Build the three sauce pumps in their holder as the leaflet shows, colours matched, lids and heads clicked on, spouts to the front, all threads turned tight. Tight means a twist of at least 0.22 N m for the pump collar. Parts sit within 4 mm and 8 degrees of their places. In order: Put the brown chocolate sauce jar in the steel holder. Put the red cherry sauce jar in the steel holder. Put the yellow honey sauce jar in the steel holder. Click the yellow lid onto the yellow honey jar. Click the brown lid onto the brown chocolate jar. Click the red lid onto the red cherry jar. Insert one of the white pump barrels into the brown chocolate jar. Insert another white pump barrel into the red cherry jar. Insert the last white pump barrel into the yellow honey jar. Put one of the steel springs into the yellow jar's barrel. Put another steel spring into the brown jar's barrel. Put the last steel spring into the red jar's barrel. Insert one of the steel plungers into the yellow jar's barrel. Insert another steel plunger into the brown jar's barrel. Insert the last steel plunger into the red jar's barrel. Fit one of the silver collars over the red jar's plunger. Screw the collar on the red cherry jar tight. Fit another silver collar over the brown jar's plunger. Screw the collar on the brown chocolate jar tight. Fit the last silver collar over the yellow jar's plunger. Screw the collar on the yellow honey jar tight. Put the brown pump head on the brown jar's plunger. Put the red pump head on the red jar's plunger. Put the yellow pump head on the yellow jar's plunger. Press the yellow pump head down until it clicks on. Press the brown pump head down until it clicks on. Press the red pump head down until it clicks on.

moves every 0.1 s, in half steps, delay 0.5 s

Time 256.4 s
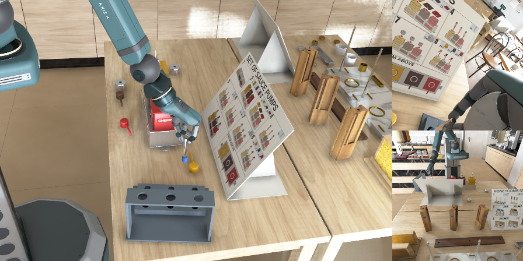C540 R508685465500600500595500468000t515535624i516555625m506545565e432563486

R470462601501478502500
R470462601501478502500
R471466603500478500500
R472474597500478500500
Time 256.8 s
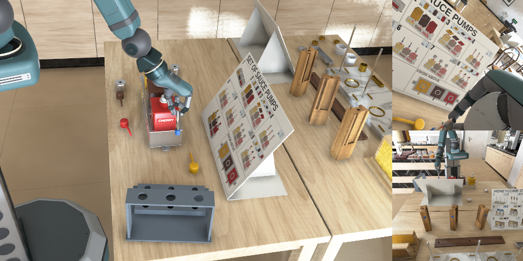C540 R502676484500600500598500480000t515535624i516555625m506545565e424553496

R476492580501482502500
R484504558501488502500
R493508535
hold
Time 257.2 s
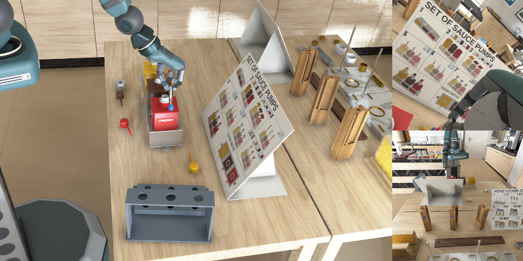C540 R496668503500600500600500495000t515535624i516555625m506545565e414547504

hold
R500498503500500500500
R500500500
R500502500503504503500
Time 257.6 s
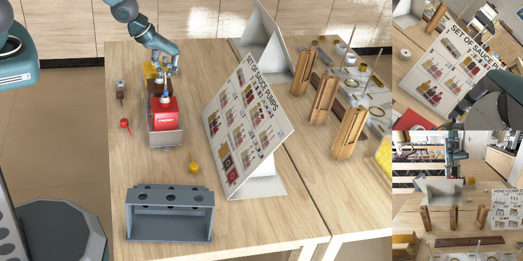C540 R491667517500600500600500506000t515535624i516555625m506545565e409545508

R503504500505508503500
R503504500507510505500
R503504500507510505500
R502504499507510505500
R502506499507510505500
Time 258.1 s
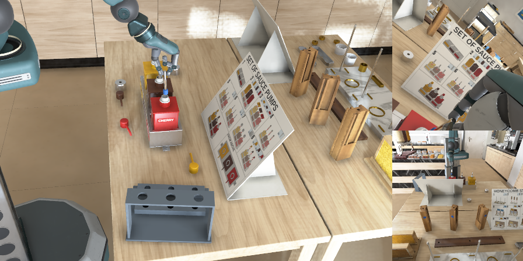C540 R491667518500600500600500507000t515535624i516555625m506545565e409545509

R502508499505508503500
R503510500505508503500
R502512499
R500518500501502502500
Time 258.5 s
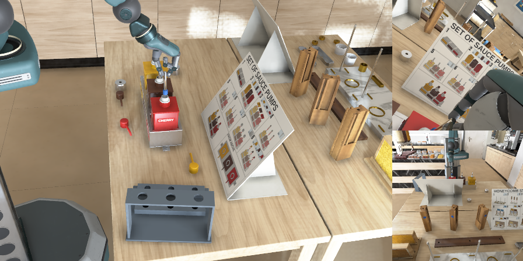C540 R492668519497600504600503500000t515535624i516555625m506545565e411545509

R500532500
R500542500
R500544500
R500538500
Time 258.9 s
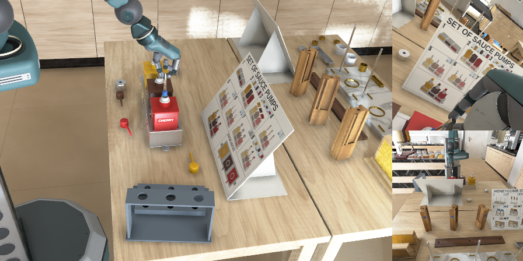C540 R492670519494599509600506494000t515535624i516555625m506545565e412546509

R500524500
hold
hold
hold
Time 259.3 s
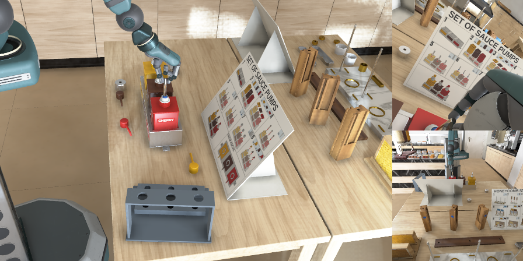C540 R492676519494599509600507493000t515535624i516555625m506545565e417549509

Rt501503499i501497499
R500498500t500501500i500499500
Rt500498500i500502500
Rt500496500i499504500
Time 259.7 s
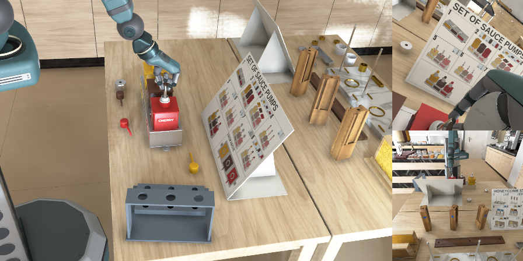C540 R492681519494599509600507493000t515535624i516555625m506545565e422551509

Rt500493500i499508500m500500502
Rt500495500i499508500m500501504
Rt500498500i500505500m500499506
R500492500m500499505
R500472500m500500502
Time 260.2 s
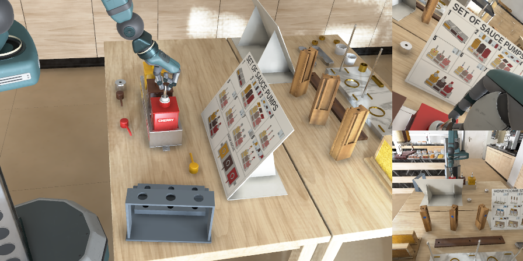C540 R492681519494599509600507493001t515534624i516556626m506545565e421551509

R505458506t500491500i500509500m500500502
R522458520500496500500t500480500i500520500m500500502
R543470539500492500500t500482500
R563482557499488498500m500500502
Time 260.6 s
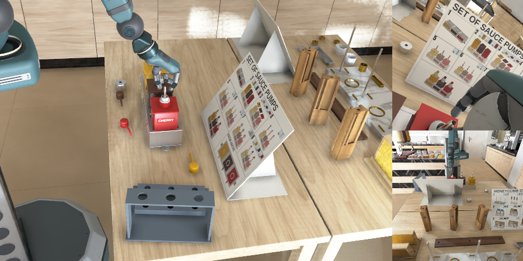C540 R492681519494599509600507493011t515529624i515564626m506545569e421551509

R574492569500486497500
R579498575499486496500
R579502578499486496500
R579506578500486497500
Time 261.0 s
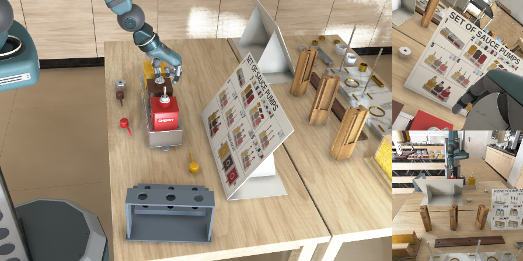C540 R494674520494599509600507494023t515521624i516574626m507544572e417548510

R577508576500488497500
R579512575500488494500
R579516575500488494500
R576524572502490496500
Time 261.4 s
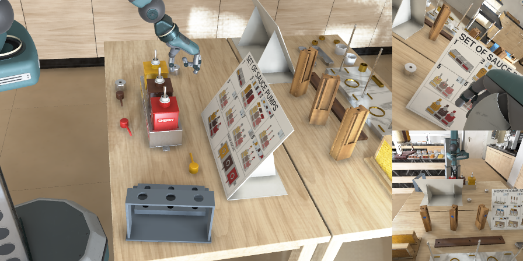C540 R508672533494600508600505504040t515509624i516584626m506544574e424553514

R572536570500492497500
R569548567500492497500
R564562561500492494500
R558574553500494494500
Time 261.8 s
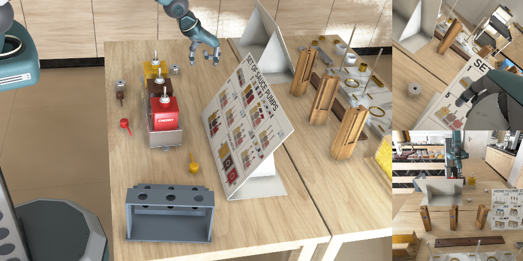C540 R524673548495600507599504513040t515509624i516584626m506544574e434562521

R547586544502496496500
R538594536500496497500
R528602526
R520602517
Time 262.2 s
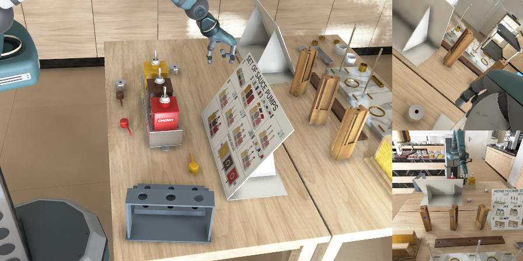C540 R539680562496600507598503520040t515509624i516584626m506544574e444578528

R511596509502500496500
R505578506
R501554502
R500526500
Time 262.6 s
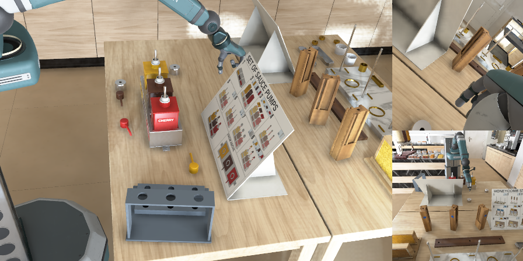C540 R550696572497600506597501524040t515509624i516584626m506544574e452599533

R500508497500500500500
hold
hold
R500516500
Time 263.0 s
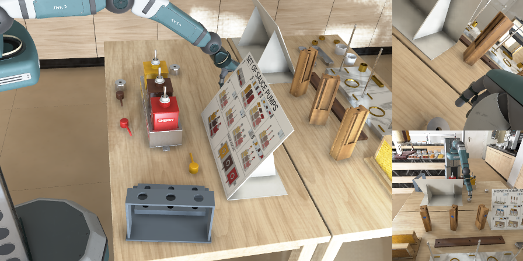C540 R553715575498600507597500525040t515509624i516584626m506544574e455618535

R499532498
R499538498
R499530498
R499518498
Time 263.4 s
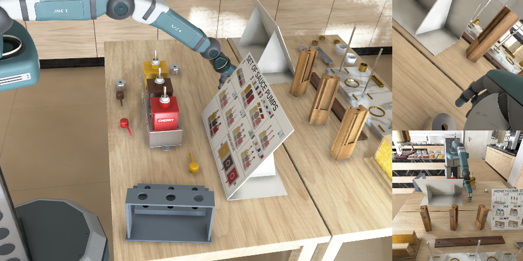C540 R553719574498600507597500525040t515509624i516584626m506544574e455621535

hold
hold
Rt500507500i500495500
Rt500513500i500489500
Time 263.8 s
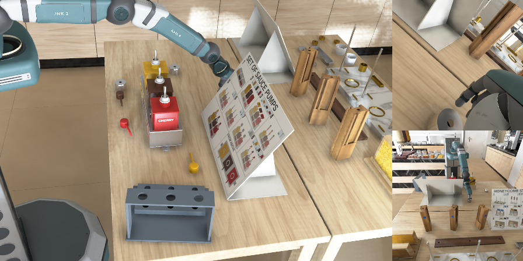C540 R553724574498600507597500525040t515509624i516584626m506544574e455626535

Rt500513500i500488500
Rt500499500i500499500
Rt500503499i500496499m500500499
Rt501509498i501491498m500500497
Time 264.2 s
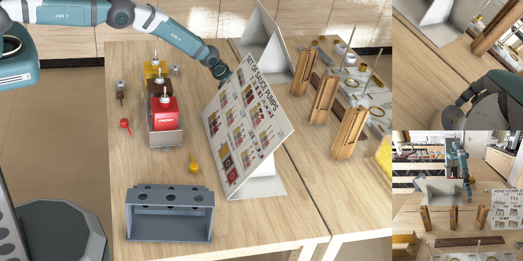C540 R553726574498600507597500524040t515509624i516584626m506544574e455628535

Rt501514498i501486498
Ri501488498m500500497
Ri501487498m500500497
Rt501513498m500500497
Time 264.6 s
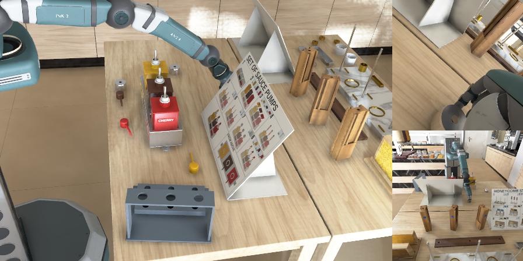C540 R553726574498600507597500524027t515518624i516576626m506544574e455628535

Rm500500497
R500498500m500500497
R500486500
R500468500t500512498m500500497
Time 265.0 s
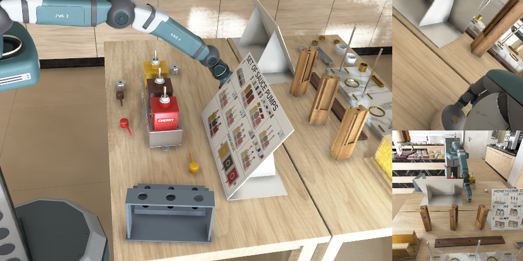C540 R553726574498600507597500524024t515520624i516574625m507544571e455628535

R499442498
R496422495
R489404491500502500500m500501498
R483398486
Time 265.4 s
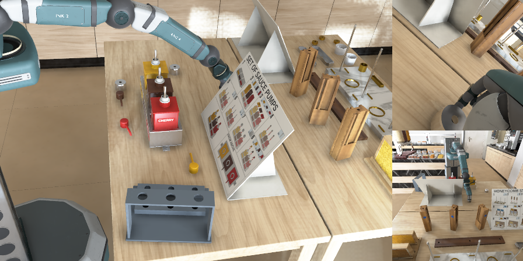C540 R553726574498600507597500524024t515520624i516574625m507544567e455628535

R475396477
R467402470498502501500
R458408460500504503500
R450416453500506503500
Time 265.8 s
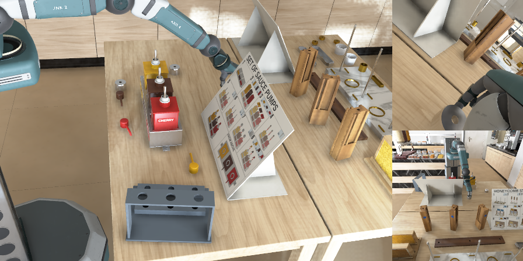C540 R552711573499600507597499524024t515520624i516574625m507544564e455611534

R441426445500506500500
R435438442498506501500
R430448436500506503500
R428458430500508503500
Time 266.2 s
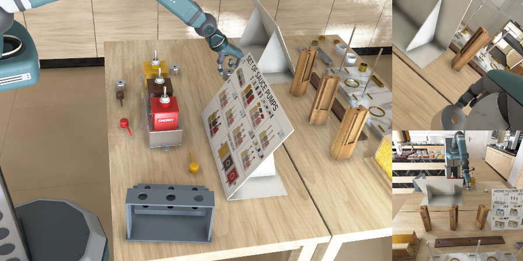C540 R546693569499600507597499523024t515520624i516574625m507545563e451594532

R424468428500508503500
R423474427498510501500
R423478427498510501500
R424480425500512503500
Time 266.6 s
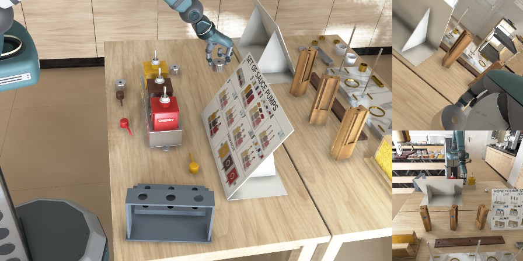C540 R534678558500600507598499519024t515520624i516574625m507545563e442573526

R423484427500512503500
R421486425498512501500
R423492424498512501500
R427498428498514501500
